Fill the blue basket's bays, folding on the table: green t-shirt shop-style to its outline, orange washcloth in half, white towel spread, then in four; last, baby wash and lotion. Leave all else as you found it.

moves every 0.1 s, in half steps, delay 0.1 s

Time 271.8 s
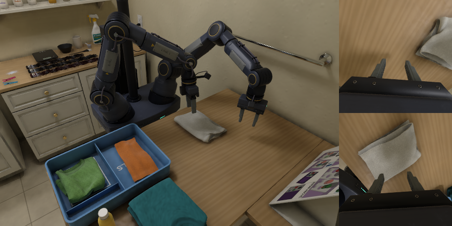C537 R525654462512598484525481405060e450558465 L587659443500600500416500555050e558579512

hold
hold
B499500500
B490500500
B477500500
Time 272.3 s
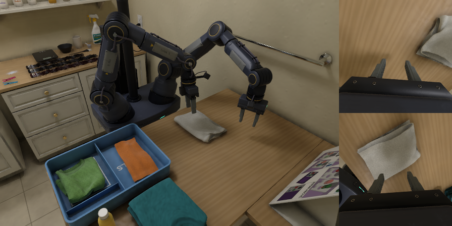C537 R525654462512598483527481406060e449558464 L587659442500600500417500556050e558579513

L494494506500500500500 B468500500
B469500500
B482500500
B490498500
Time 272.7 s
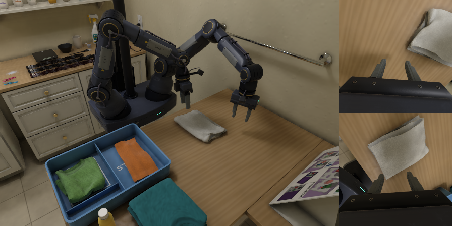C537 R518653472512598483527480406060e442558473 L580658452500600499417500556050e551579522

B487492500
B475486500
B463480499
L492494504 B454475499
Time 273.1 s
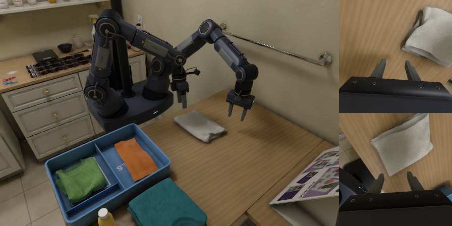C537 R513654474512598484527481406060e436558476 L575659454499600500417499556050e545579525

B448471500
B445469500
B442467499
B445469499
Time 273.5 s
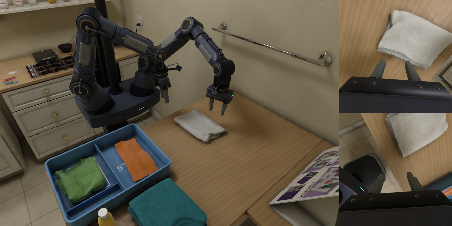C537 R491654484512598483527481406060e415558487 L553659465499600500417500556050e523579535

B446470500
B455475500
B462479500
B474486500
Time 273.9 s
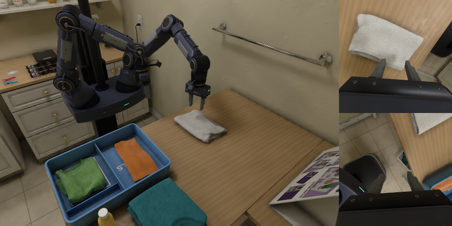C537 R467653495512598483527481406060e392558497 L530659475500600500417500556050e501580545

B486492500
hold
hold
hold
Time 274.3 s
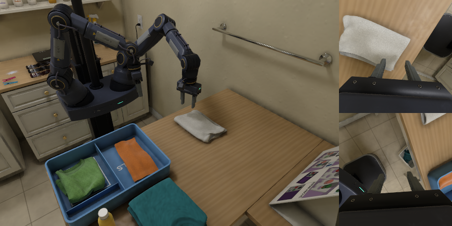C537 R460653498512598483527481406060e385558500 L522659478500600500417500556050e493580548

hold
hold
L504502494500506500500
L513506485500512500500
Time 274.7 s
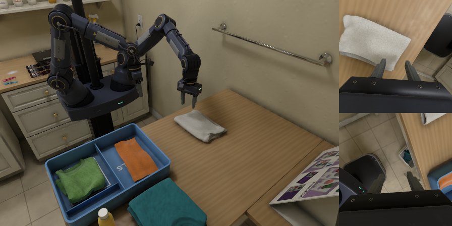C537 R460653498512598483527481406060e385558500 L523659478500600500417500556050e494580548

L521510477500516500500
L523510475500516500500
L524514471500516498500
L524518471500516498500
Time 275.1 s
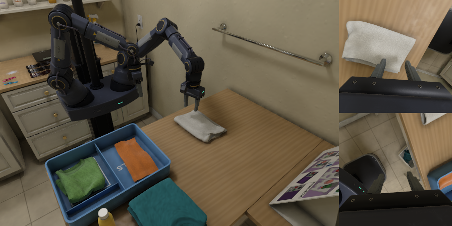C537 R460654498512598483527481406060e385558500 L527661474499600500423499564050e496584544

L523522473500516498500
L523524475500516500500
L519528479500516500500
L513530483500516498500
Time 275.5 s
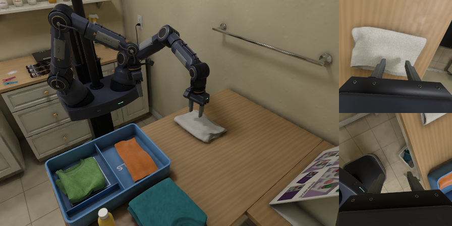C537 R460654498512598483527481406060e385558500 L532665468500600500431500572050e498592537

L509530489498516498500
L504526494498516500500
L502526498500510500500
L498524498
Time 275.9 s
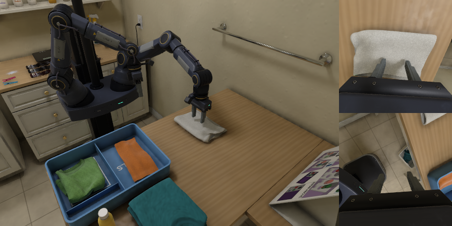C537 R460654498512598483527481406060e385558500 L535672466500600500440500580050e500597534

L498522500
L498516502
L498510502
L498508502
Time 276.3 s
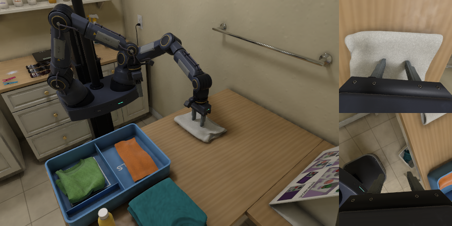C537 R460653498512598483527481406060e385558500 L535677465500600500441500581050e500599533

L496504504
L492502508
L489502517
L483502523
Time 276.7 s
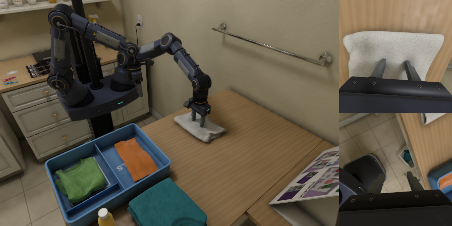C537 R460654498512598483527481406060e385558500 L534677466500600500441500581050e501598534

L479502527
L477502527
L483502521
L491502511
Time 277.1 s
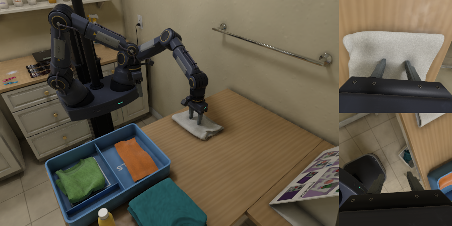C537 R460654498512598483527481406060e385558500 L531677471500600500441500581050e500593539

hold
L496502502
hold
L492502508
L487502515
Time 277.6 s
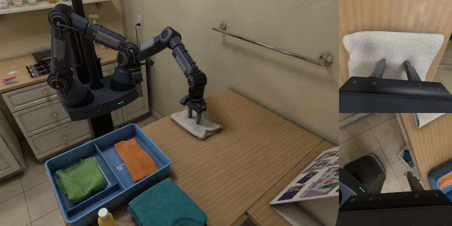C537 R460654498512598483527481406060e385558500 L531677471500600500441500581050e500593539

L481502523
L478502529
L474502533
L472502536
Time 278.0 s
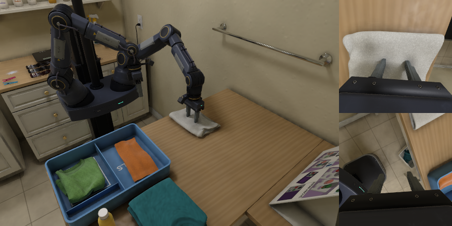C537 R460654498512598483527481406060e385558500 L527677476500600500441501581050e499589544

L470502538
L470502540
L470502538
L472502536
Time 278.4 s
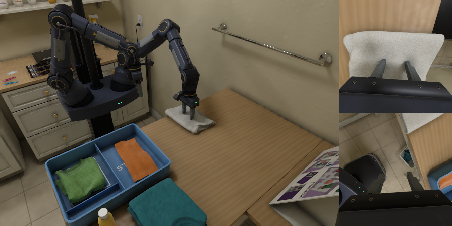C537 R460654498512598483527481406060e385558500 L523677482500600500441501581050e498584549

L476502531
L480502529
L483502521
L487502515
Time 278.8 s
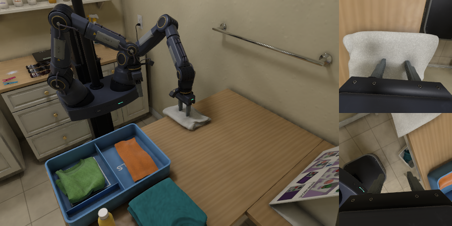C537 R460654498512598483527481406060e385558500 L518677488500600500441501581050e496581553

L492502508
hold
hold
hold
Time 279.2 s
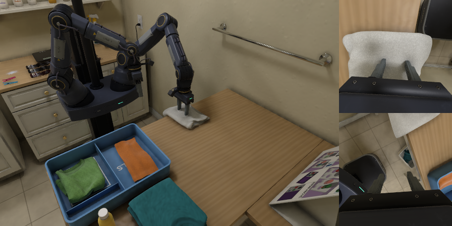C537 R460654498512598483527481406060e385558500 L517677490500600500441500581050e496580554

hold
hold
hold
R500504498494498496504 L496494502
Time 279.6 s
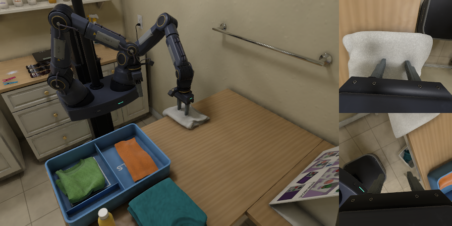C537 R460654498512598483527481406060e385558500 L517677490500600500441500581050e496580554

R504508498488494493503 L496488504500500500500
R504510500485492489500 L496480504496500498500
R504512500485492489505 L498476502492502494504
R504512500485492489500 L498474502486502493500
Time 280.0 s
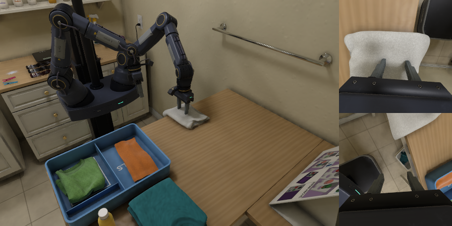C537 R461655498518595476529472409063e385558504 L517675490501600498441502581050e494577557

R506514500485492491503 L498472504481502491505
R506514502485492491500 L498472508481502491500
R506516502485492489503 L497472510481502491504
R506518502485492489500 L495472514481502491500
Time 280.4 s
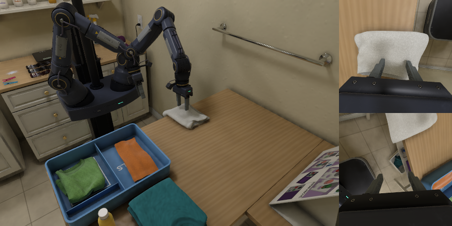C537 R463658498525592469532462413066e385558507 L517670491506599487443514581055e491573563

R508518502487492491500 L495472518479504491504
R510516501485492491500 L495474520479504491500
R510518503485492489503 L493478524481504491504
R510518503485492489500 L491480527481502491500
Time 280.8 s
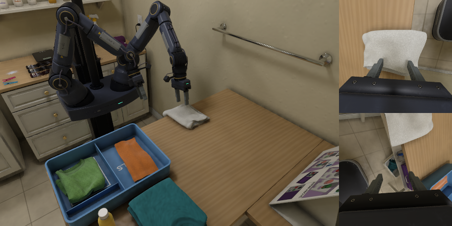C537 R465662498533586462533451419068e388558514 L517665494512596473446529579063e485568572

R510518503485492489500 L492482529481502491504
R512518505485492489500 L492486530479502491500
R512516507485492489504 L490490533479504491504
R514516507487494491500 L488494533481504491500
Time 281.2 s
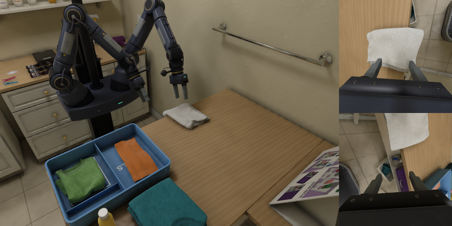C537 R468666499542579455534441427071e391561526 L515662500517590460449543575071e478563581

R514514505487494491500 L490496531483502491500
R508508504492494494500e510516536 L493498520488500495500
R500502502e506502498
R498500500500500498500e507496476 L496500500498502500504
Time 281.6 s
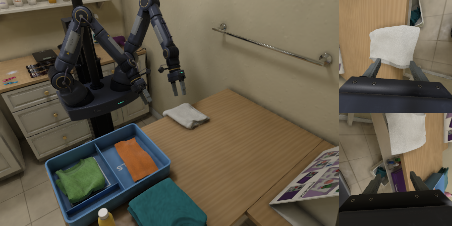C537 R471669500548572451533433434075e394565537 L514661506522584450453554570075e471561587

R504506502494498494504e510508503 L492502508494502496500
R510510505490494493500 L489504523488502493500
R508508508492494494500 L491502523490502495500
R502502502496498498497e508502496 L497500510496500498500
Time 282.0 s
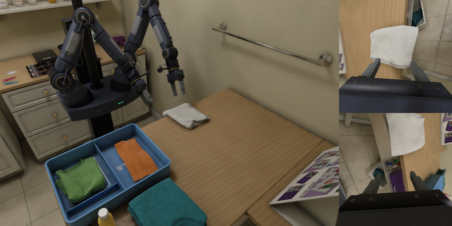C537 R472671500552569449533430437079e396567538 L513662508523581445455559568079e470561589

Re508494468 L498498498498500500504
R502502500498500496500 L494502502496502498500
R508504506494496494500e511512515 L491508515490502497500
R513508509490494493504e514520533 L489510523486502493504
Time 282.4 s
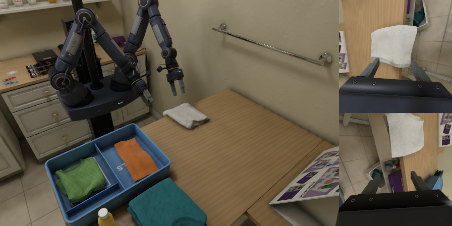C537 R473671500553567448532428439079e397567536 L513662509523579443457561566083e470561592

R514510507487494491504 L491512525483502491500
R514510507485492489505 L489514525481502491503
R517508509485492491500 L489516523481502491500
R519508511485492491503 L489518521481502491500
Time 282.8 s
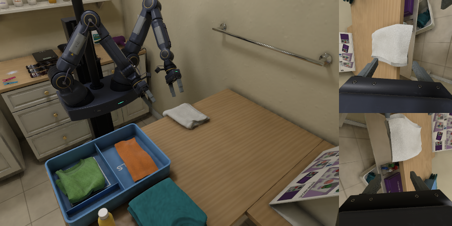C537 R476673502559559446530421447080e401572544 L511665514526570434461570559090e475568604

R519508509487492489500 L489520519479502491500
R517506509487492489505e514534535 L491520517479502491500
R517506509485492489500 L491520513481502491500
R517504511485492489500 L491520511481504489500
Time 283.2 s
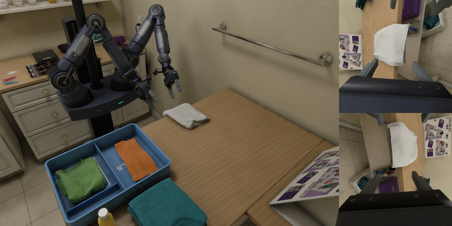C537 R481675504567548444527413458085e404581552 L509670519530557423467581548090e482589625

R516504507485492491500 L490520509481504489500e508600566
R515502509485492491503 L492518508479502491500e499600558
R512502507490494493500 L492516508481502491500e489598553
R510504507 L492516508482502493500e481600551
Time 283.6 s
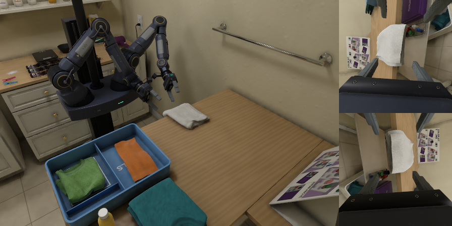C537 R484676506572539443523408467088e407585556 L508673520532545417474589538090e483604635

R510502505 L494516506488502495500
R508502506 L494514504
L496508502
R500500500500500500505 L498502502
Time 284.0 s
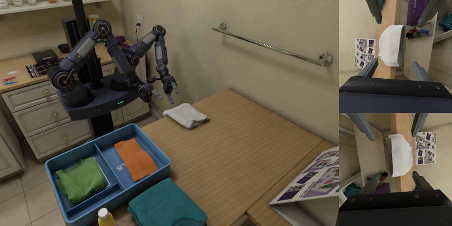C537 R487677507574536443522407469088e408588557 L507677522532536412478593530090e480620642

L500500500500500500500
hold
hold
R498500500500500498497
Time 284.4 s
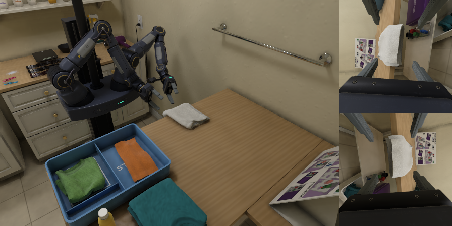C537 R487677507574537443522407470093e408588557 L507677522532536412478593530090e480621643

hold
R498500500500500500500
R498498500500500500507
hold
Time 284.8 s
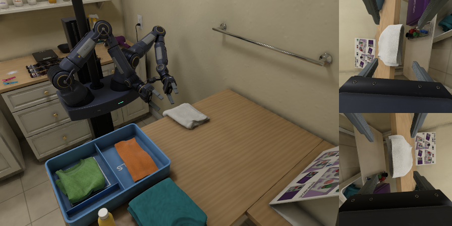C537 R487677507574536443522407470090e408588557 L507677522532536412478593530090e480621643

hold
L498498500
Le492514508
R500500498500500500508 L498498498500500500508
R502504494 L500502494e502518502
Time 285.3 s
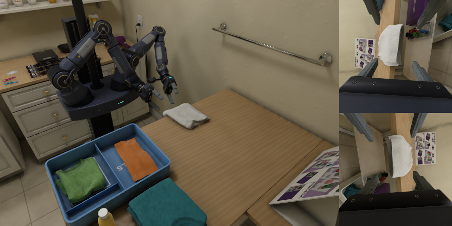C537 R487677508574536443522407470090e408588557 L507677522532536412478593530090e479621643

R505508490500500500508 L501508486500500500516e516518493
R511512483 L505514482e527514485
R515516479 L511516477500500498507e537508476
R519518473 L517518473e544504468
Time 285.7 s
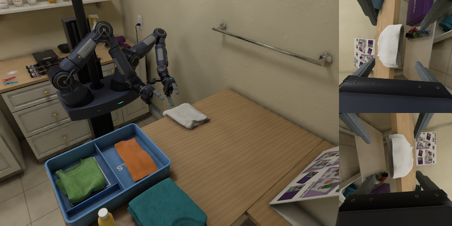C537 R488679506574536443522407470106e410590556 L508679520532536412477593530106e482624642

R522520469 L522520467e550506463
R526518461 L526516461e552504457
R530514456 L532514456
R533508452 L533508452
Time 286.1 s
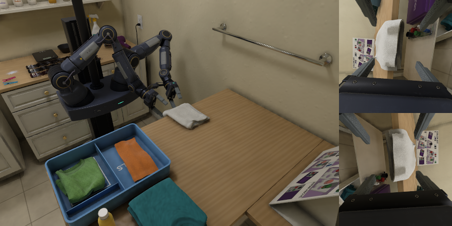C537 R493683499574536443522407470106e416594552 L512683513532536412478593530108e492626634

R533502452 L533502452
R530498456e522510471 L530498458
R524496465e517508479 L524496465
R517494475e509504485 L517494473
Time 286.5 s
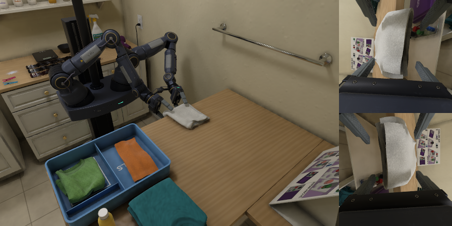C537 R500684489574536443522407470106e422596545 L520684504532536412478593530108e501625624

R509492481 L511492481
R504488492 L506488492
R500484498 L500484498
R494484506 L492484506
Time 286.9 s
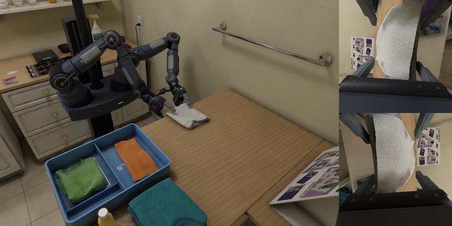C537 R503683485574536443522407470106e423597542 L523683499532536412478593530108e504624619

R491482511 L489484513
R487482515 L487482515
R485480515 L487480515
R487478515 L487476515
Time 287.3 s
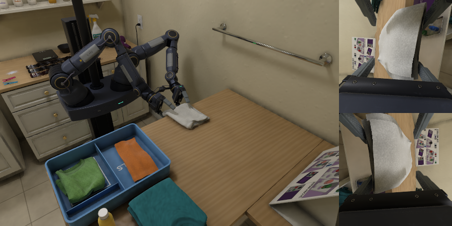C537 R502679488574536443522407470106e420593544 L521679502532536412478593530108e502619622

R489472515 L489472513
R491472511 L491470511
R492472508e483484513 L492472508
R494474502 L494474502
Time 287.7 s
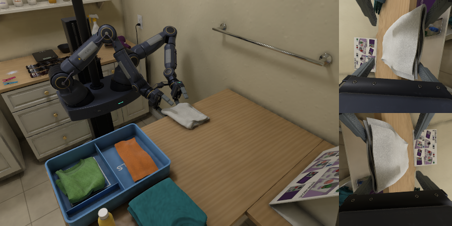C537 R500675490574536443522407470106e417589545 L519675504532536412478593530108e499615623

R498476500 L498476500
R500480496 L500480496
R502484496 L502484496e496494500
L502490496e498500504
